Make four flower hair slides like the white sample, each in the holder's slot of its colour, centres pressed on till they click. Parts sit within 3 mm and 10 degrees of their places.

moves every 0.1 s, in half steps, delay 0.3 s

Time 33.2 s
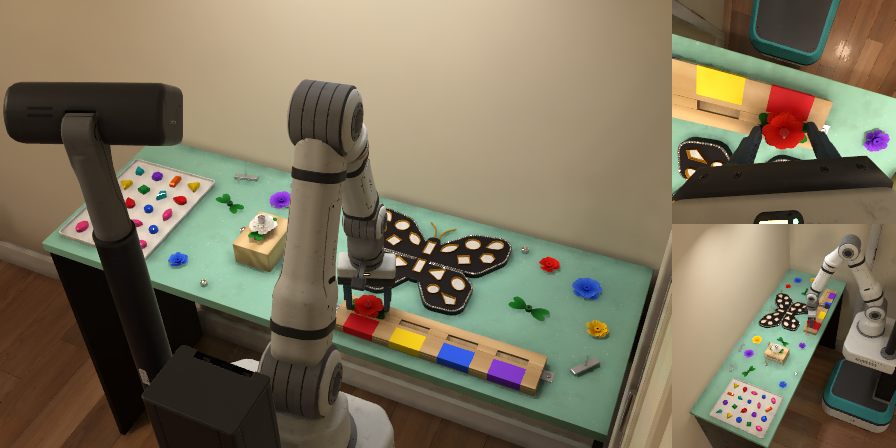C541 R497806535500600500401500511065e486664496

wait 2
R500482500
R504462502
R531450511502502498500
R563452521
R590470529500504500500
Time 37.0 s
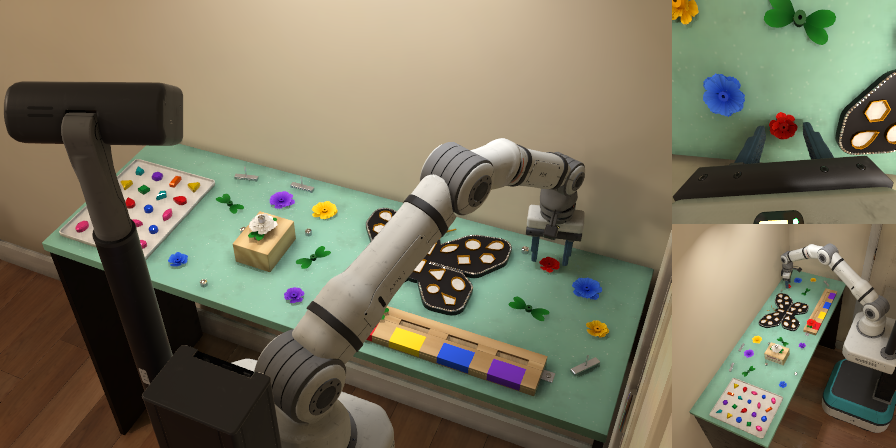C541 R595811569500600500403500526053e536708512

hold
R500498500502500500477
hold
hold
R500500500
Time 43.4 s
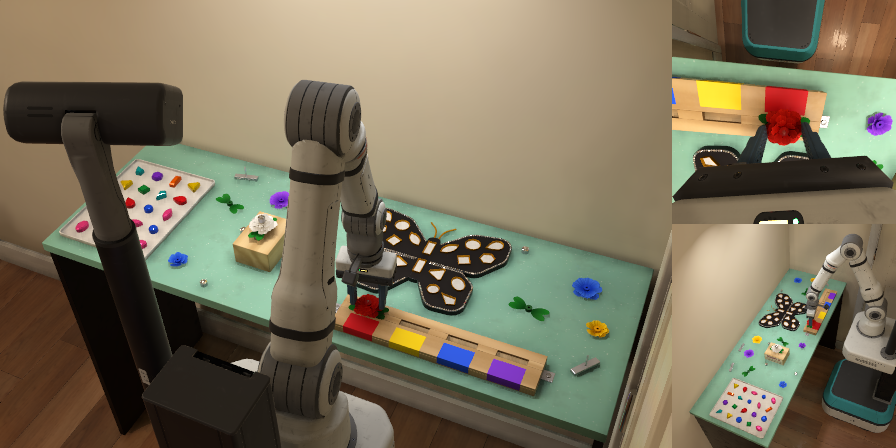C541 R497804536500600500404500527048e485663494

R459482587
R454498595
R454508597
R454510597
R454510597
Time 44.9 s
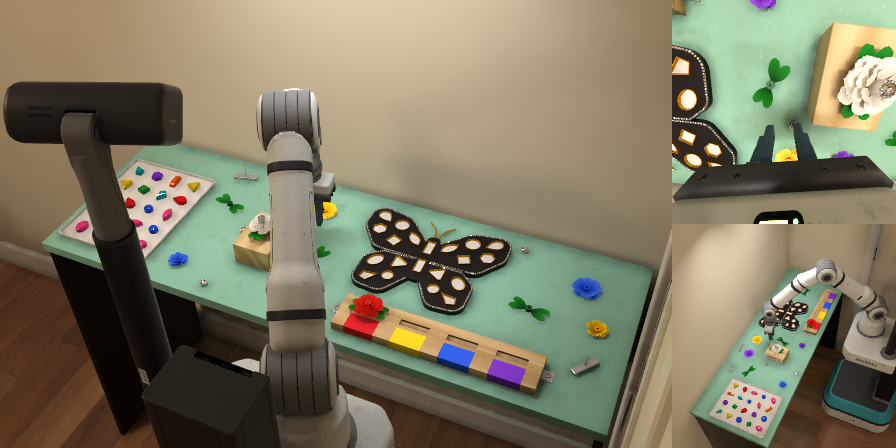C541 R466802599500600499404501526026e469685525

R500512500
R500506500
hold
hold
hold
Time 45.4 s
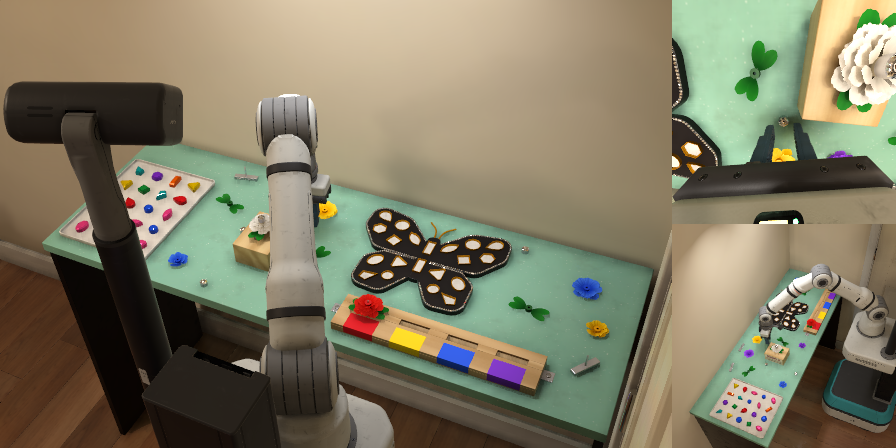C541 R464808603500600500404500527026e468691530

hold
R500508496
R499516492
R499522492
R500522496
R500518498
R500510500
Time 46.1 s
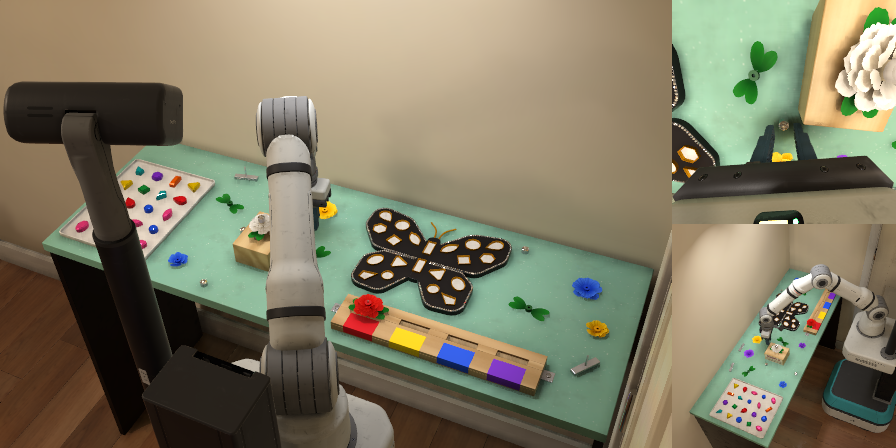C541 R464810602500600500404500527026e468692530

R500504500
hold
R500500500500500500481
hold
hold
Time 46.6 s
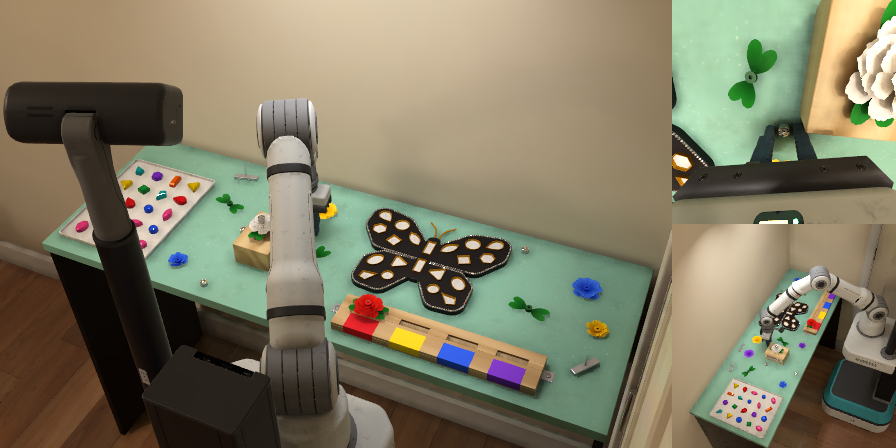C541 R464813602500600500404500527026e468694532

hold
hold
hold
R502484496
R505468489
R518454462
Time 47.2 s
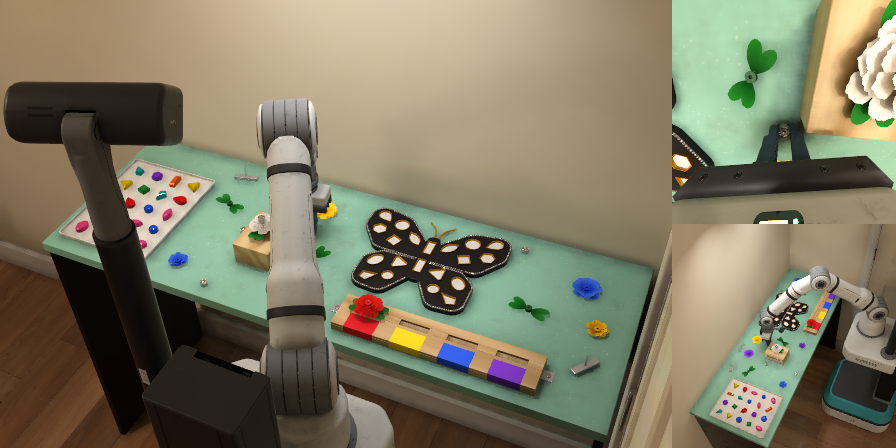C541 R464813602500600500404500527015e468694532

R533454434
R541460415
R544470409
R546476406
R546478405
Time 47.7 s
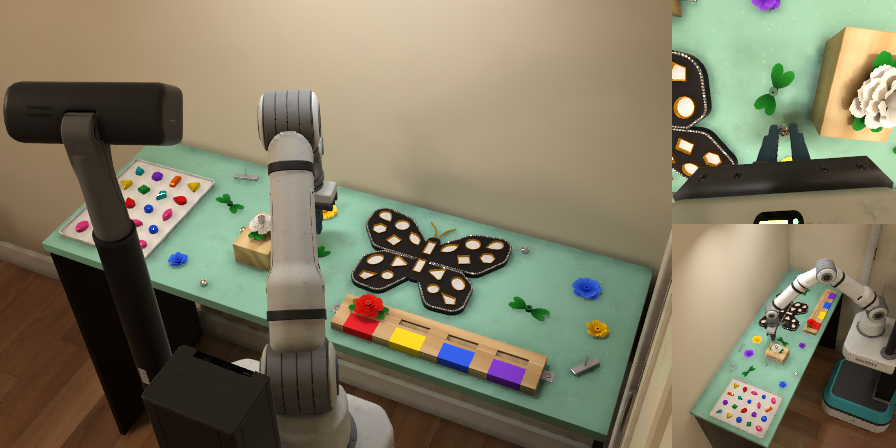C541 R469804592500600501404500527015e470685525

R546478405498502500500
R546480405
R546480405
R546480405
R546482405
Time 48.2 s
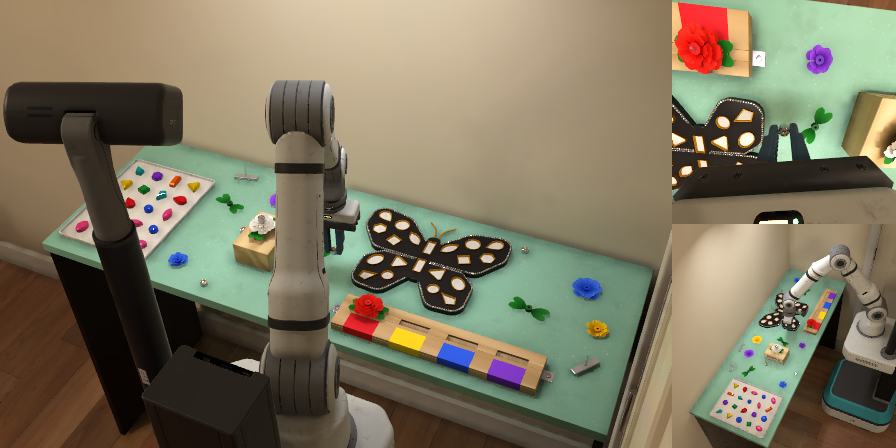C541 R481798568500600500404500527015e476671509

R544486407
R539494417
R533504432
R522514457
R510522481
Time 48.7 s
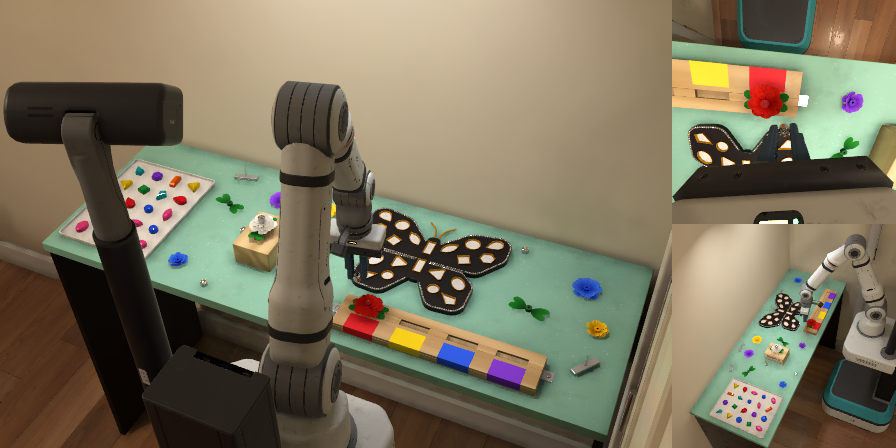C541 R493794543500600500404500527015e480661491

R502520496
R500512500
R500504500
hold
hold
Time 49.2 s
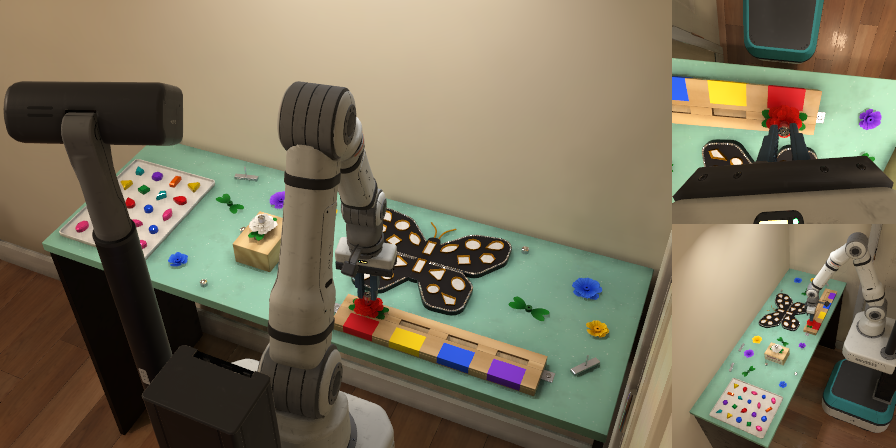C541 R497798535500600500404500528015e483661489

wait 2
R500502502
R500504502
R500506500
R500504500
R500502500
R500502500
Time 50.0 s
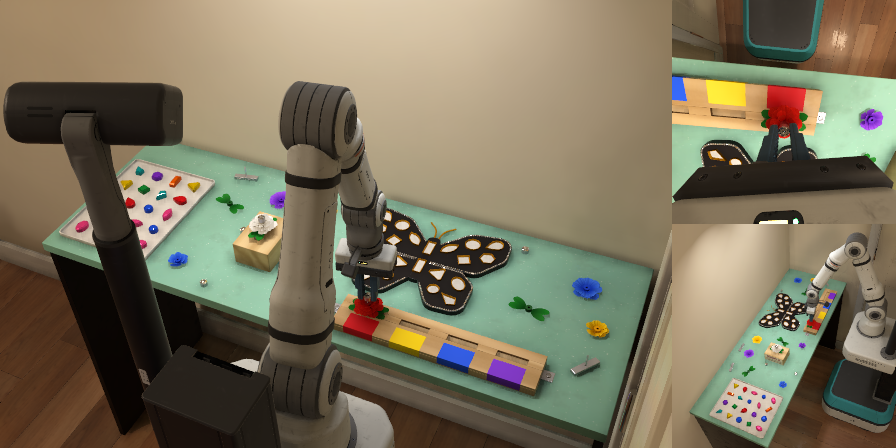C541 R497799536500600500404500527015e483661490

R500504500
R500506500
R500508500
R500510500
R500510500
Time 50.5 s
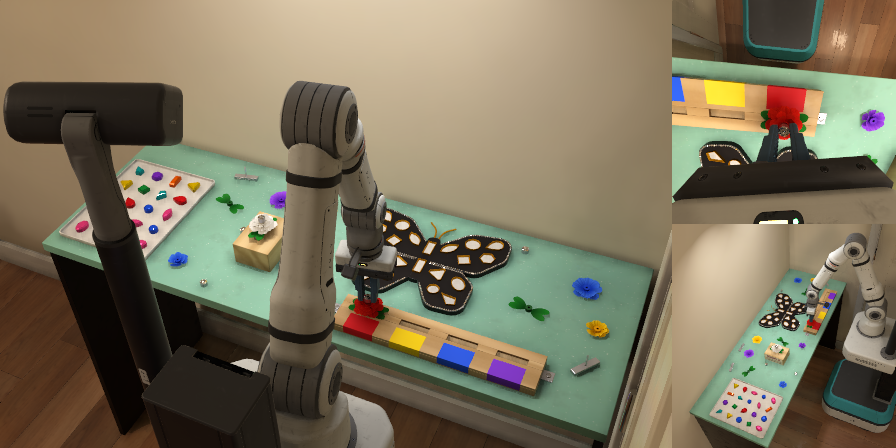C541 R497800536500600500404500527015e484662491

R500512500
R500516500
R500518500
R500518498
R500500500
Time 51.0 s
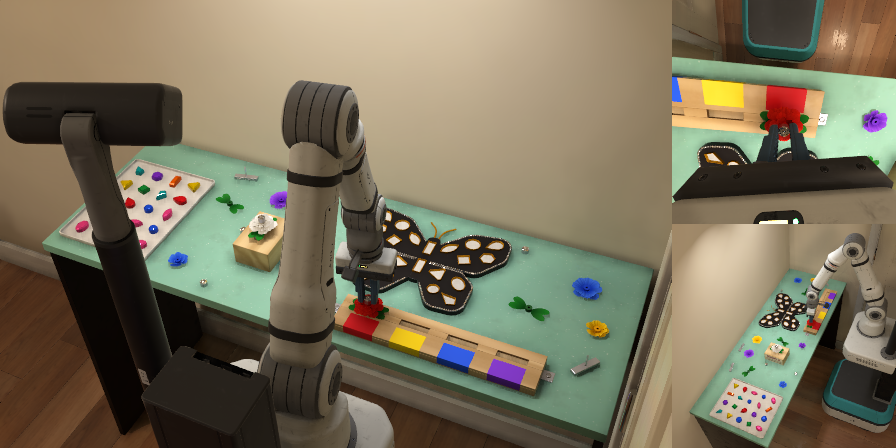C541 R497801536500600500404500527015e484662492

hold
hold
hold
hold
hold
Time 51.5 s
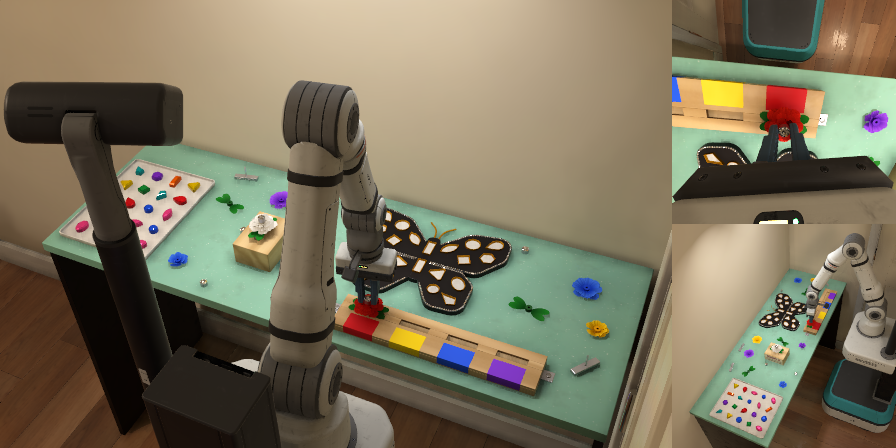C541 R497802536500600500404500527016e484662492

R500502500500500500510
R500502498500500500507
hold
hold
hold
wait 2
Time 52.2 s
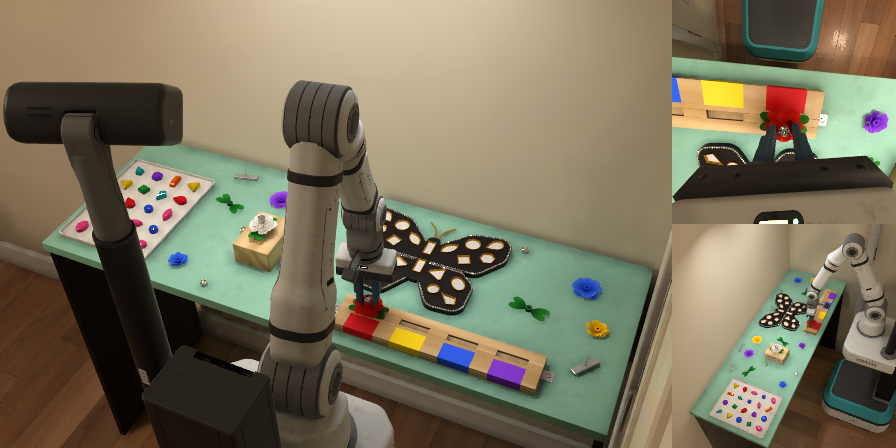C541 R497802535500600500404500527023e484662492

hold
R502484500
R512466497
R545460485498494500500
R578466474494490503494
R601480467492486503500
R607494464492486501500
R609502462492484499500
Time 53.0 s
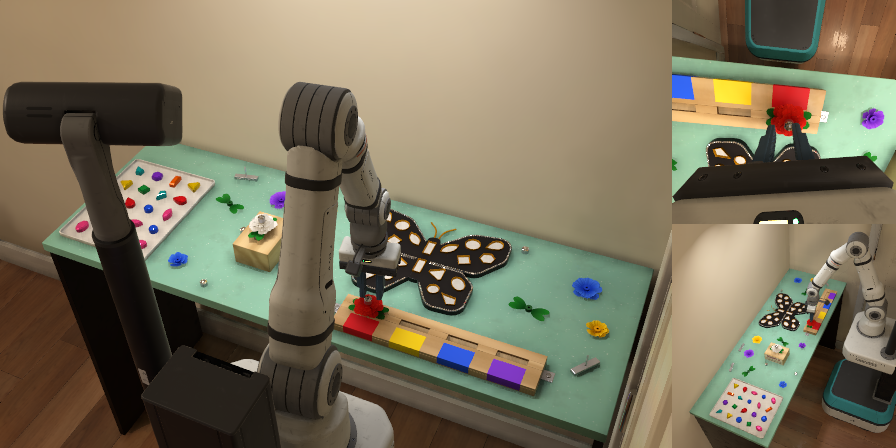C541 R501796534500600499403500526023e484660487

R609504462490482499500
R611502462490480501500
R611504464490482501500
R611504464490482499500
R611504464490482497500
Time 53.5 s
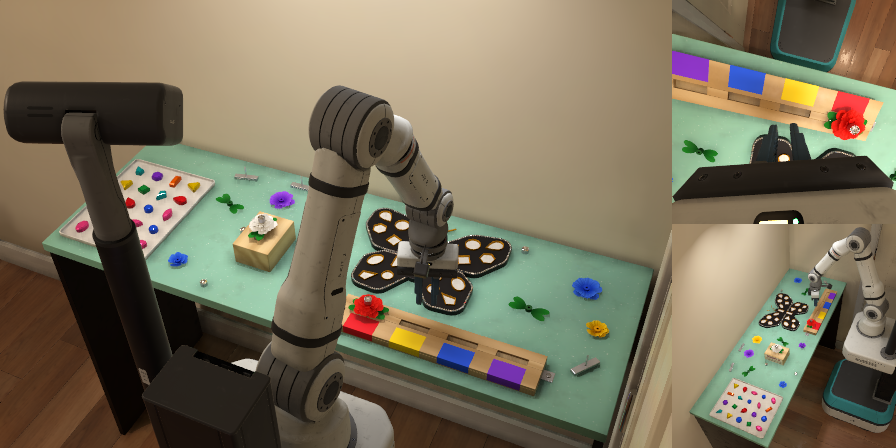C541 R529794526499600493401500512017e496662485

R611504462490480497500
R611504462490480499500
R611504464490480499500
R611504464492482497500
R611506464492484497500
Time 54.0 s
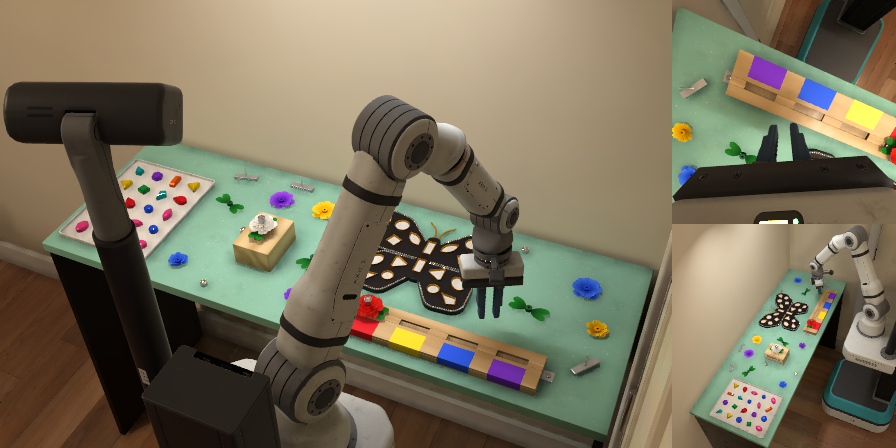C541 R557795516500599484400500495017e511667485

R609508462492484497500
R599512465494486497500
R583518469496490496500
R556524478496494498500
R531526485
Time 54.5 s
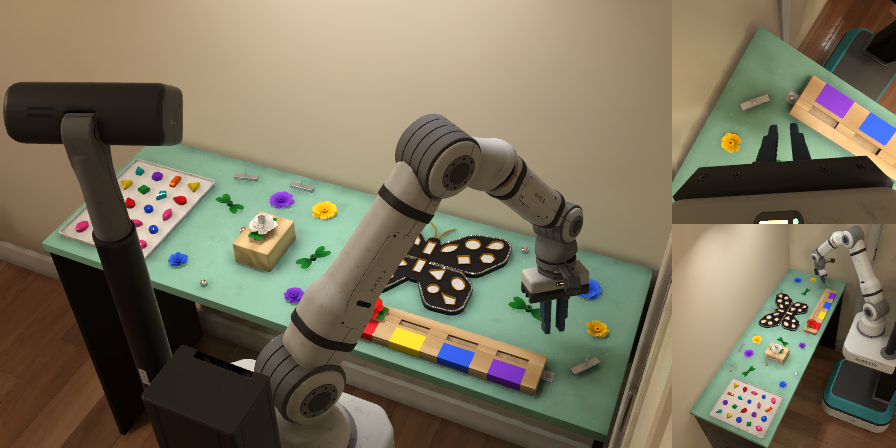C541 R586796507504597477402499480017e526676484

R511520493
R502512496
hold
R500502500
hold
